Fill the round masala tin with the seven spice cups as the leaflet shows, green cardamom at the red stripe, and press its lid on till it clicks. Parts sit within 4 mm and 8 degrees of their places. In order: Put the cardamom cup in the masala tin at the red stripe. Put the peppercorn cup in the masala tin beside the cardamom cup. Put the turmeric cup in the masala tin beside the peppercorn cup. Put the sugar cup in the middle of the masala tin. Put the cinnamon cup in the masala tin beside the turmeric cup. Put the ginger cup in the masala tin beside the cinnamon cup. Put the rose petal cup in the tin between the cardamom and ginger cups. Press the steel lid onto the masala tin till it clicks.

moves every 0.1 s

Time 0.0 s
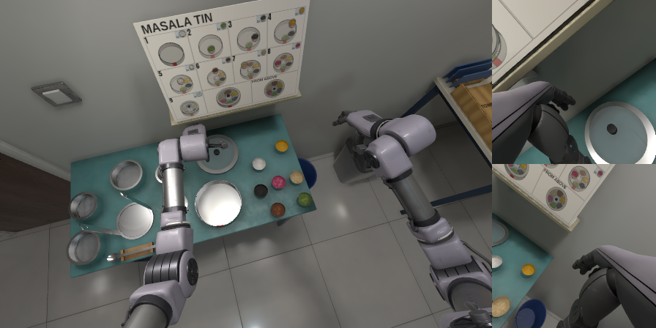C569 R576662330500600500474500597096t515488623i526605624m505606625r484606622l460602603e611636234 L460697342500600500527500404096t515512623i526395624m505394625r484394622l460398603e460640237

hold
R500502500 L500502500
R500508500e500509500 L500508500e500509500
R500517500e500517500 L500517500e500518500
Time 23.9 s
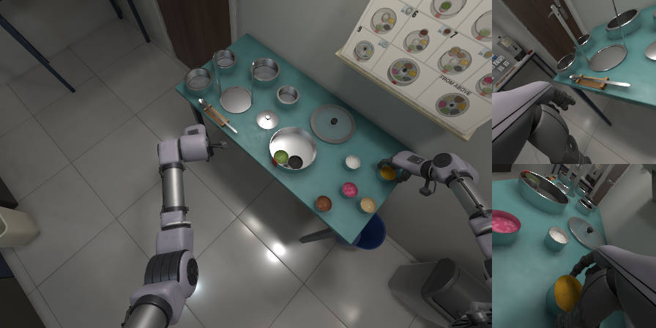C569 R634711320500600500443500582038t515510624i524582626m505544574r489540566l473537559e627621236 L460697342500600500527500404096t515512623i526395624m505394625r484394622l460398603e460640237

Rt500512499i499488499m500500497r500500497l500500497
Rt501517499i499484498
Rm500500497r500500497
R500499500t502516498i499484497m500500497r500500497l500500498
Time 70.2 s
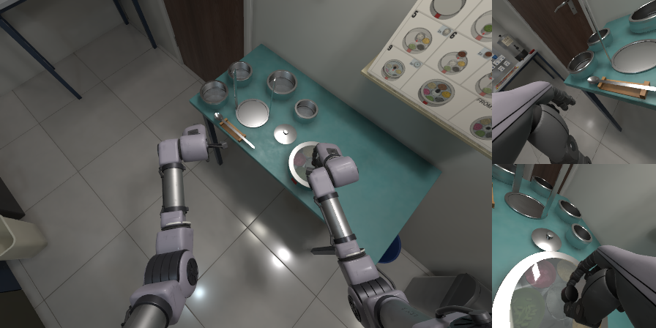C569 R564703328500600501509499600009t512528623i522560624m505545563r488543556l472540551e572654222 L460697342500600500527500404096t515512623i526395624m505394625r484394622l460398603e460640236

R500498498
R500498499
R500498500
hold
hold
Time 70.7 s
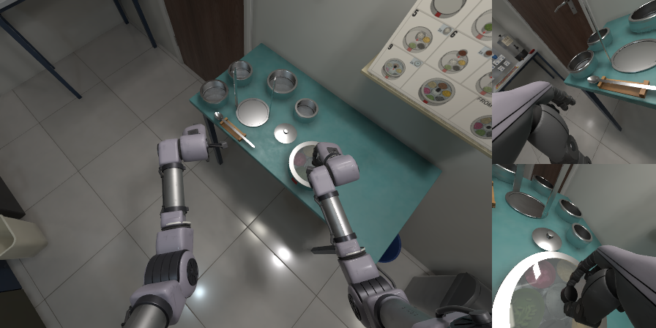C569 R564702328500600500509500600010t511527624i522560624m505545563r488543556l472540551e572654222 L460697342500600500527500404096t515512623i526395624m505394625r484394622l460398603e460640237

R500499501t503517495i499485494
R500500501t500501500i500499500
Rt500499500i500501500
hold
Ri500501500
Rt501500500i500501500
Rt501496499i501505500m500500501
Rt503496500i501508501m500499505r500498504l500499504
Rt504497500m500500506r500499505
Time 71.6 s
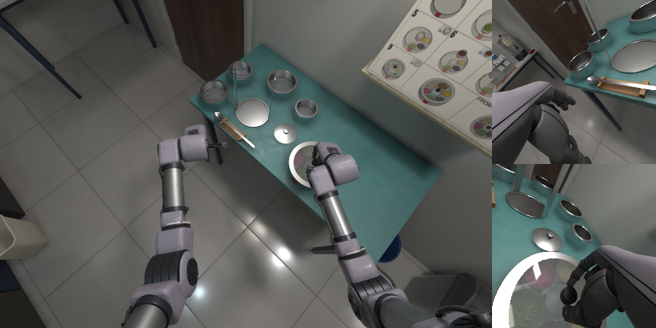C569 R564702328500600500508500600018t512522624i522565625m505544564r488543556l472540552e572653223 L460697342500600500527500404096t515512623i526395624m505394625r484394622l460398603e460640237

R500499499t502500501m500500506r500499505l500499504
R500493499t501497500i500505500m500500506r500499506l500499504
R500484500t500494500i501508500m500499505l500499504
R500472500t500491500i501511500r500499504
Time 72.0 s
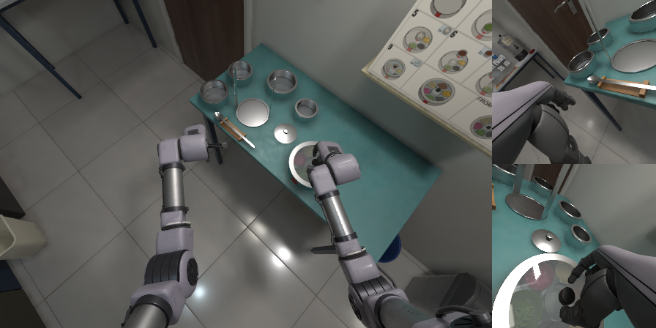C569 R564699327500600500508500600024t515519624i523573625m505544572r489541564l473538557e572653223 L460697342500600500527500404096t515512623i526395624m505394625r484394622l460398603e460640237

R501463499t500490500i501511500m500500502r500499502l500499502
R501457497
R502454493
R504462484
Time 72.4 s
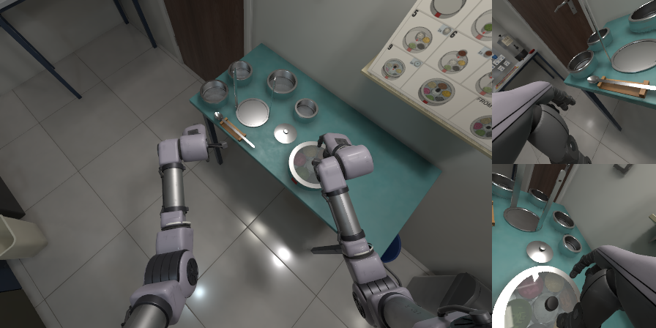C569 R565682326500600500508500600039t514510624i524583625m505544574r489540566l473537559e575653223 L460697342500600500527500404096t515512623i526395624m505394625r484394622l460398603e460640237

R507473476
R507487473
R506496478
R503500488
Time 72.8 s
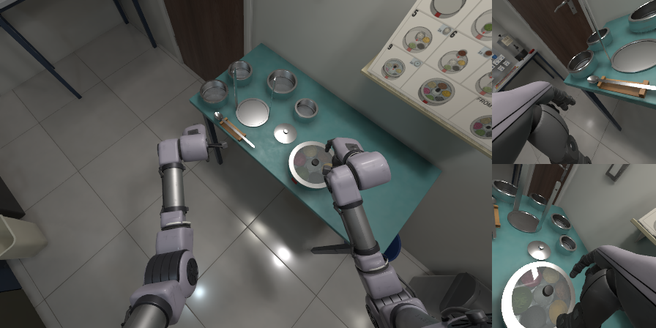C569 R567675316500600500508500600039t514509624i524584625m505544574r489540566l473537559e581652216 L460697342500600500527500404096t515512623i526395624m505394625r484394622l460398603e460640237

R501500496
hold
hold
hold
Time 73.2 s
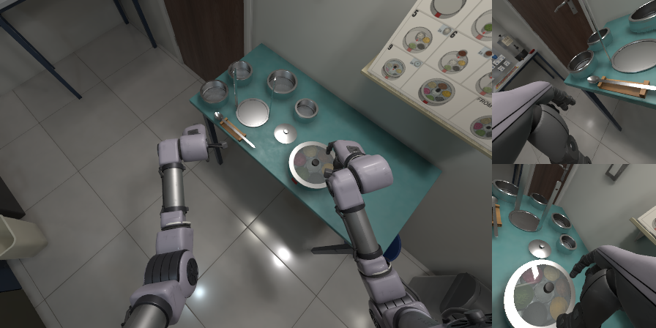C569 R568675315500600500508500600039t514509624i524584625m505544574r489540566l473537559e582652215 L460697342500600500527500404096t515512623i526395624m505394625r484394622l460398603e460640237

hold
hold
hold
hold
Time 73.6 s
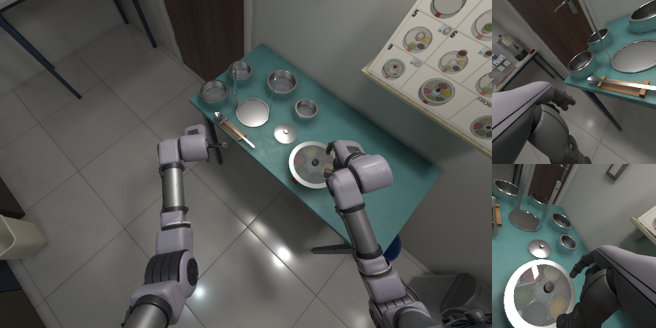C569 R568675315500600500508500600039t514509624i524584625m505544574r489540566l473537559e582652215 L460697342500600500527500404096t515512623i526395624m505394625r484394622l460398603e460640237

hold
hold
hold
hold
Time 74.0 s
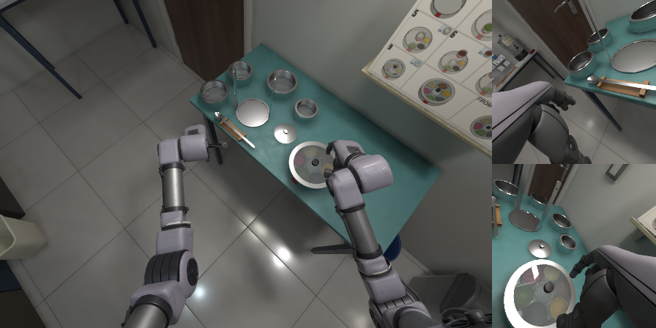C569 R568675315500600500508500600039t514509624i524584625m505544574r489540566l473537559e582652215 L460697342500600500527500404096t515512623i526395624m505394625r484394622l460398603e460640237

done
